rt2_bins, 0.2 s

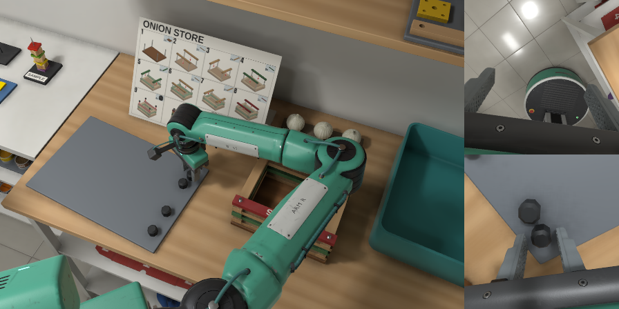R 536 -368 38, -1 0 -100, 96 28 -1, 36. L 646 251 211, 0 0 -100, 0 -100 0, 110. Base. Camera -114 -180 1060, 52 -25 -81, -40 -91 2

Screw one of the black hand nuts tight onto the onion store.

0 128 127 121 128 128 128 171 128 128 128 128 128 128 0 128 128 128
